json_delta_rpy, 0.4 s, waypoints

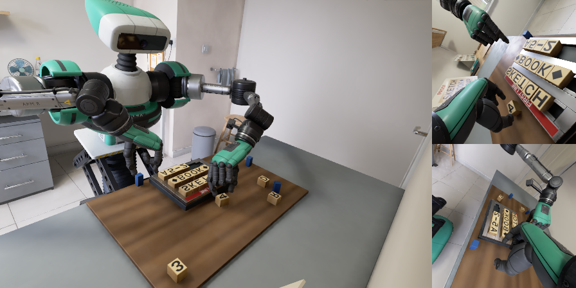R 423 -136 98, -1 0 -100, 26 97 0, 24, tips 15 20 124, 15 74 126, 6 44 74, -10 40 66, -21 40 59. L 574 8 54, 23 -13 -96, 22 97 -8, 23, tips 15 -21 124, 15 -73 125, 6 -43 74, -10 -41 66, -21 -40 59. Base. Camera 910 -423 429, -60 68 -41, 71 69 10

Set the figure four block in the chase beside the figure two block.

{"right": {"position": {"x": 0.1, "y": 0.2, "z": 0.1}, "rotation": {"roll": -0.1, "pitch": 0.0, "yaw": 0.1}, "thumb": {"thumb_x": 0.2, "thumb_y": 0.1, "thumb_z": 0.0}, "index": {"index_x": -0.1, "index_y": 0.3, "index_z": 0.0}, "middle": {"middle_x": -0.1, "middle_y": 0.2, "middle_z": 0.3}, "ring": {"ring_x": -0.1, "ring_y": -0.1, "ring_z": 0.0}, "little": {"little_x": 0.3, "little_y": 0.1, "little_z": 0.0}}, "left": {"position": {"x": -0.1, "y": 1.0, "z": -12.1}, "rotation": {"roll": 0.5, "pitch": -0.2, "yaw": 1.0}, "thumb": {"thumb_x": 0.1, "thumb_y": 0.1, "thumb_z": 0.0}, "index": {"index_x": -0.1, "index_y": 1.0, "index_z": -0.1}, "middle": {"middle_x": 0.4, "middle_y": 0.4, "middle_z": 0.3}, "ring": {"ring_x": -0.1, "ring_y": -0.1, "ring_z": -0.2}, "little": {"little_x": 0.2, "little_y": -0.3, "little_z": -0.5}}, "base": {"forward": -0.1, "left": 0.0, "turn_left": 0.0}}
